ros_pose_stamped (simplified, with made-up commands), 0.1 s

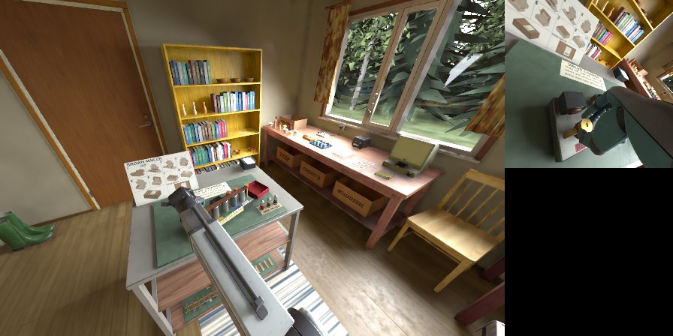R 689 -51 163, 0 -1 -100, 76 -65 1, 17, tips 16 31 122, 24 63 123, 6 64 123, -8 30 73, -16 31 64. Base. Camera 24 114 797, 67 -54 -51, -63 -78 0
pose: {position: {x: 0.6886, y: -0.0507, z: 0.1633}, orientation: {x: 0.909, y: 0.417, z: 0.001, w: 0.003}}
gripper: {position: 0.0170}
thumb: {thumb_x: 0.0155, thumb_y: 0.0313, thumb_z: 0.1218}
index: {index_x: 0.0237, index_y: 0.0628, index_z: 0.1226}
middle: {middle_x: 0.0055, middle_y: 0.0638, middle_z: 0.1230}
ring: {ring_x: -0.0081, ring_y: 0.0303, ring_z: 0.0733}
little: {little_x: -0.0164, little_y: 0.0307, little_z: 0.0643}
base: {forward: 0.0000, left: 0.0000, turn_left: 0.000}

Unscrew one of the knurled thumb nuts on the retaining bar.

pose: {position: {x: 0.6875, y: -0.0505, z: 0.1637}, orientation: {x: 0.815, y: 0.579, z: -0.001, w: 0.000}}
gripper: {position: 0.0025}
thumb: {thumb_x: 0.0175, thumb_y: 0.0563, thumb_z: 0.1108}
index: {index_x: 0.0222, index_y: 0.0507, index_z: 0.1190}
middle: {middle_x: 0.0057, middle_y: 0.0502, middle_z: 0.1172}
ring: {ring_x: -0.0081, ring_y: 0.0293, ring_z: 0.0693}
little: {little_x: -0.0154, little_y: 0.0297, little_z: 0.0603}
base: {forward: -0.0001, left: 0.0000, turn_left: 0.000}
